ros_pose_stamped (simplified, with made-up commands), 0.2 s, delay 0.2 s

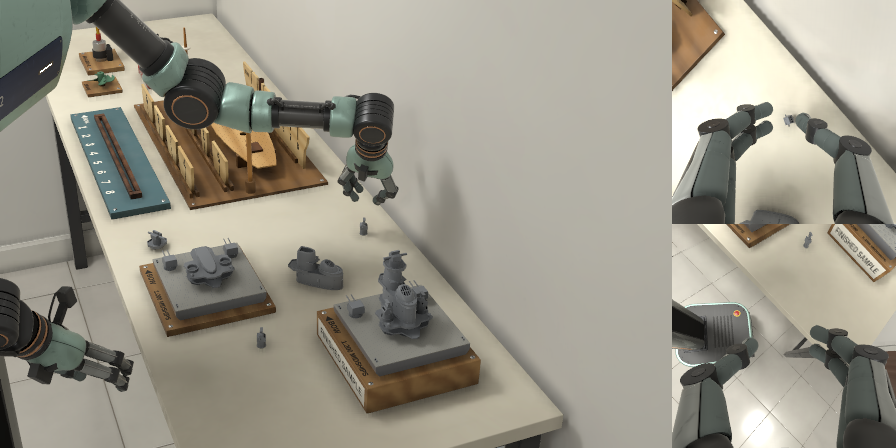R 300 -201 139, 25 55 -79, 97 -11 23, 57, tips 0 -38 145, 12 37 147, -12 37 147. L 530 488 88, -12 42 -90, 98 -11 -19, 25, tips 0 22 145, 12 -20 146, -12 -20 146. Base. Camera 880 -1172 1041, -21 83 -52, 97 25 1
right_pose: {position: {x: 0.3004, y: -0.2013, z: 0.1393}, orientation: {x: -0.682, y: -0.657, z: -0.298, w: 0.120}}
right_gripper: {position: 0.0574}
right_thumb: {thumb_x: 0.0000, thumb_y: -0.0379, thumb_z: 0.1453}
right_index: {index_x: 0.0115, index_y: 0.0366, index_z: 0.1466}
right_middle: {middle_x: -0.0115, middle_y: 0.0366, middle_z: 0.1467}
left_pose: {position: {x: 0.5302, y: 0.4881, z: 0.0878}, orientation: {x: -0.739, y: -0.635, z: -0.093, w: 0.206}}
left_gripper: {position: 0.0247}
left_thumb: {thumb_x: 0.0000, thumb_y: 0.0216, thumb_z: 0.1451}
left_index: {index_x: 0.0115, index_y: -0.0202, index_z: 0.1464}
left_middle: {middle_x: -0.0115, middle_y: -0.0201, middle_z: 0.1463}
base: {forward: 0.0000, left: 0.0000, turn_left: 0.000}

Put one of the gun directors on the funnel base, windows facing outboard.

right_pose: {position: {x: 0.3003, y: -0.2015, z: 0.1393}, orientation: {x: -0.682, y: -0.657, z: -0.298, w: 0.120}}
right_thumb: {thumb_x: 0.0000, thumb_y: -0.0376, thumb_z: 0.1451}
right_index: {index_x: 0.0115, index_y: 0.0369, index_z: 0.1466}
right_middle: {middle_x: -0.0115, middle_y: 0.0370, middle_z: 0.1468}
left_pose: {position: {x: 0.5302, y: 0.4879, z: 0.0799}, orientation: {x: -0.740, y: -0.634, z: -0.096, w: 0.204}}
left_gripper: {position: 0.0250}
left_thumb: {thumb_x: 0.0000, thumb_y: 0.0219, thumb_z: 0.1452}
left_index: {index_x: 0.0115, index_y: -0.0201, index_z: 0.1466}
left_middle: {middle_x: -0.0115, middle_y: -0.0210, middle_z: 0.1466}
base: {forward: 0.0000, left: -0.0001, turn_left: 0.000}
